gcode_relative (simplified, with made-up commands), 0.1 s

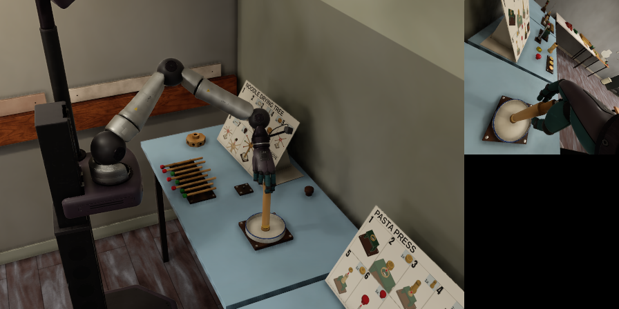R 579 -127 978, 0 1 -100, -16 -99 -1, 37, tips 14 21 124, 24 72 125, 6 72 125, -10 39 64, -21 39 58. Base. Camera 14 -1545 2115, 24 80 -55, 96 -30 0

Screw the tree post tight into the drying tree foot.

G91 G1 X0.3 Y0.3 Z0.3 A-0.1 B-0.2 C11.1 S36.8
M100 (ring) 0.1 0.9 1.3
